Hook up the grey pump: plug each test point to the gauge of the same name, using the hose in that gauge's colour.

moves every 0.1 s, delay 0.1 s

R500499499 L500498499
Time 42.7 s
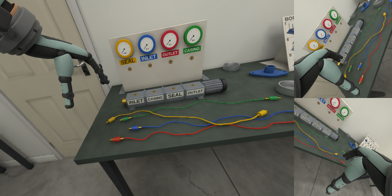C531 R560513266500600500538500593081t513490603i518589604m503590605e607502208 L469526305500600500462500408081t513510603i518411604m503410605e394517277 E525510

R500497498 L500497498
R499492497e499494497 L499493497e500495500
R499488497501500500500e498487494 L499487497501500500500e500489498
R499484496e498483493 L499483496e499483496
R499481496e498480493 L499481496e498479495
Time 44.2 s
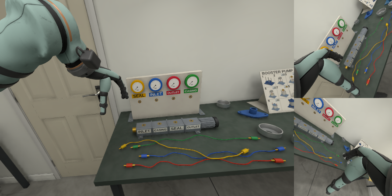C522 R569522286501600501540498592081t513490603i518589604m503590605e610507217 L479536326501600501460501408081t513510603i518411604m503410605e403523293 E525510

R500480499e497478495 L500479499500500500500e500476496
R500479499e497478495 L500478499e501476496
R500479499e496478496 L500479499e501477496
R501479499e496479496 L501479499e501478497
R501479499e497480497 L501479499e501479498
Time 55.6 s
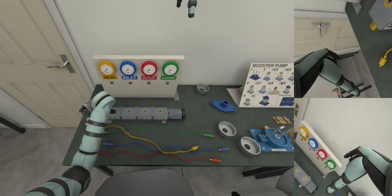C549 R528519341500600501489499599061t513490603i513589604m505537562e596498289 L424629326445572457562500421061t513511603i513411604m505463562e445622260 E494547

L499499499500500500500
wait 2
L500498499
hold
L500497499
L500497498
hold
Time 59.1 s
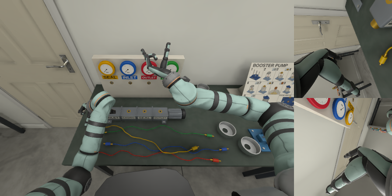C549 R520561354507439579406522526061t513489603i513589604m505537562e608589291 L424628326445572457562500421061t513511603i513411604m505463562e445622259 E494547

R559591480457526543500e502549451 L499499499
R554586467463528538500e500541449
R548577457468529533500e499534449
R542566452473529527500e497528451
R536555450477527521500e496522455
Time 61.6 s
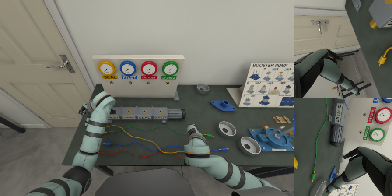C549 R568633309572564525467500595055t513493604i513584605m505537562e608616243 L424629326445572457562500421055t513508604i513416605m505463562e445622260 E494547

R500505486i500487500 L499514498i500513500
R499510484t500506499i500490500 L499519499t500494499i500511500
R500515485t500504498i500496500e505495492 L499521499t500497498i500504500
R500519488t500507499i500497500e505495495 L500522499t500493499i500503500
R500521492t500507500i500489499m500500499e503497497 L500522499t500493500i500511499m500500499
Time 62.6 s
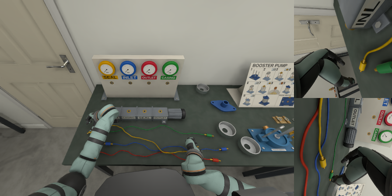C549 R568651300572564525468500595028t513511605i513567605m505537563e611614236 L423652326445571457562500422028t513489604i513433605m505464563e441624256 E494547

R500505499 L500505499
R500502499500501500500 L500502500
hold
L499499499
hold
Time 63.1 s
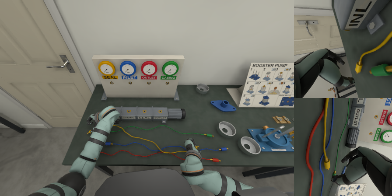C549 R568653300573565524468500595029t513511605i513568605m505537563e610614236 L423654326445572457562500421029t513489604i513432605m505463563e441624256 E494547

hold
R499502500t500503500i500497500 L500502499t500497500i500503500
R499507500500499500500t500505500i500495500e502499505 L500507500t500495500i500505500
R499511500t500505500e502499506 L500511500t500495500
R499514500t500505500i500495500 L500513500t500495500i500505500
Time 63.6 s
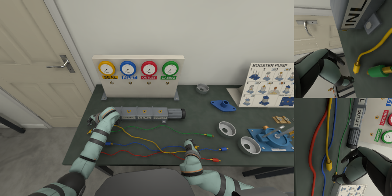C549 R568657301572565525467501595023t513514605i513564605m505537563e611614238 L423657326445572457562500422023t513485605i513436605m505463563e441624256 E494547

R499513499t500504500i500496500 L500513499t500496500i500504500
R499512499501499500500t500504500i500496500 L500512499t500496500i500504500
R500508499t500504500i500496500 L499508499t500496500i500504500
R500505499t500505500i500496500 L499504499t499496500i499504500e496499502
Rt500505500i500496500 L500501499t499496500i499504500
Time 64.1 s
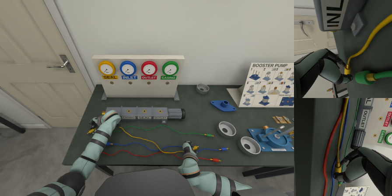C549 R568663301572564526467500594015t513520605i513558605m505537563e610615239 L423663326445572457562500422014t513480605i513442605m505463563e440624256 E494547

Rt500505500i500496500 Lt500495500i500504500
Rt501505500i500496500 L500499499500500500500t500495500i500505500
Rt501505500i500496500 Lt500496500i501505500
Rt501506500i500496500 Lt500495500i501505500
Rt501506499i500496500 Lt500499500i500501500
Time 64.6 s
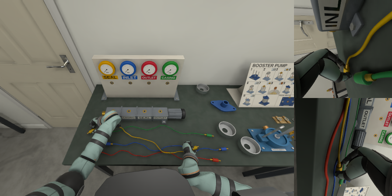C549 R568663301572564526467500594007t512525605i513553605m505537563e610615239 L424663326445571457562500421006t513474605i513447606m505463563e439624256 E494547

Rt501503499i500499500 Lt500495498i500505498m500500499
Rt502509498i501493498m500500499 Lt501490496i501510496m500500497
Rt502513496i502487496m500500497 Lt501486495i502513495
Rt502516495i502485495 Lt501487496i502512496m500500497
Rm500500497 Lm500500497
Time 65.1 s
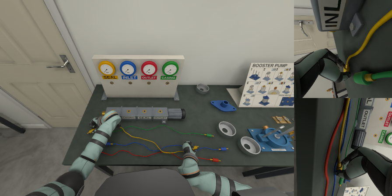C549 R568663301572564526467500594004t512527605i513551605m505537561e610615239 L424663326445572457562500421004t513473604i513449605m505463560e439624256 E494547

R499496499m500500497 L499496499
R499491500 L499492500m500500497
R497480502t502513496i502488496m500500497 L500484500
R493471504500501501500t501509498i501492498e497502502 L502475501500501500500
R487466509499501505500t501508498i501493498m500500497e493505505 L504470503499506501500m500500498
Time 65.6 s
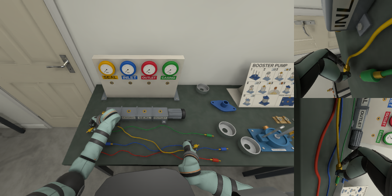C549 R566656302572565525467500594004t512527605i513551605m505537557e609615239 L424657327445572457561500421004t513473604i513449605m506463556e440624256 E494547

R483465513499501508500t502510497i502491497e489508507 L505468505498512502500
R483471513499502510500t502511497i502490497m500500498e487509507 L505473505497516502500
R484477512499503512500t502513496i502488496m500501498 L506478505497518501500m500500498
R484481512499503513500t501508498i500493498 L506480506497518501500
R484482512499502513500 L506481506497518502500
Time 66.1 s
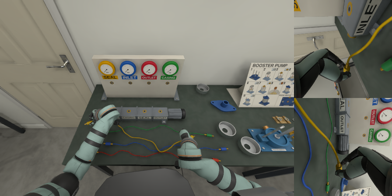C549 R557642309558579520472496596005t512527605i513551606m505538553e602620242 L427643331432568472536497407004t513473604i513449605m506463554e434623255 E494547

R484483513499502513500m500500501 L507482507497518502500
R484485514499502513500i501493498 L507482508497518501500e481493506
R483486514498502513500 L508483509497518501500e480492508
R483486514499503512500 L508484510497518502500
R483488513499503512500e481506512 L508485511497518501500
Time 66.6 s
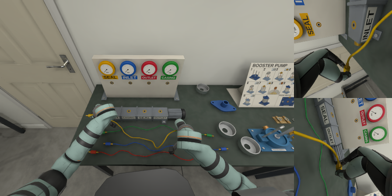C549 R548635317537591515478493597005t512527605i513552606m506538554e591624247 L431634336424564493501492400004t513473604i513449605m506463553e423620258 E494547

R482488513499502513500e483504513 L508485511496517501500
R482489514499502513500e482504513 L508486511497517501500
R483490515499502513500e481503513 L508487512497518501500
R482491515499502513500e482502512 L508488513497518501500
R482492514499503513500e484501512 L508489513497518501500
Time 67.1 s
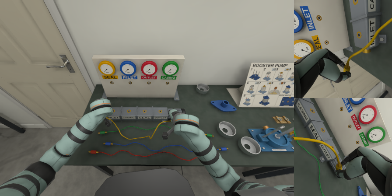C549 R537630325514598511484491598005t512527605i513552606m506538554e581627254 L436627344424563516468485406004t513473604i513449605m506463553e415613263 E494547

R482492514499503513500e485500512 L508490514497518501500
R482493514498502513500e486499512 L508491515497518501500
R483493515499502513500e489498513 L508492515497518501500
R482494515499503513500e496497515 L508493515497518501500
R482496515499503513500e502495517 L508494516497518501500
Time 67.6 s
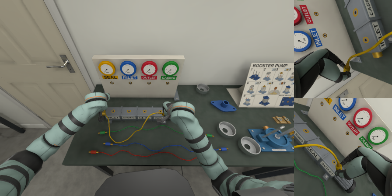C549 R526627333490599508491491599005t512527605i513552606m506538554e574626261 L441624354431562537439478424004t513473604i513449605m506463553e406604270 E494547

R482497515499502513500i501492498e500495515 L507495517497519501500
R482498515499502513500t501510497i501491497e496497511 L506496517497519501500
R482498514499502513500t502511497i502490497m500500499e499496512 L506497517497518501500
R482499514499502513500t502513496i502488496e504494514 L505498517497518501500
R483502514499503513500t502514495i502487495e501495511 L505500517497518501500
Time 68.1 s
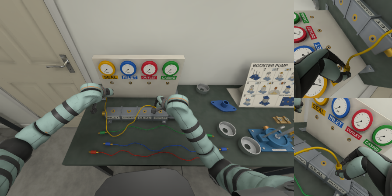C549 R515627342467594506497493600005t512527605i513551606m506538554e574623268 L444623364446563555417472451004t513473604i513449605m506463553e402594275 E494547

R483504515499503513500t502515495i502486495m500500499 L504502518496518501500
R483506514499502513500 L503503517496518501500
R484509513499502513500 L503504517497519501500
R486512512499503513500e501498503 L502505517497518501500
R490515508499503512500e509497504 L501505515497516501500
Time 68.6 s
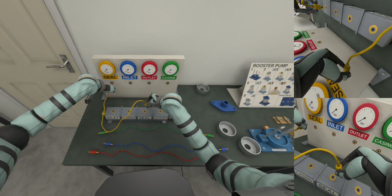C549 R505632350445584505504496600004t512528605i513551605m506538553e573623271 L446626375465567566407468483004t513473604i513449605m506463553e403586282 E494547

R495515505499502510500 L501504512498514501500
R499511502499501507500 L501502508499510501500
R500506500500501505500t502513496i502488496 L501501504500506501500
R500503499t501509498i501492498
Rt501507498i501494498m500500501 L500498499500501500500
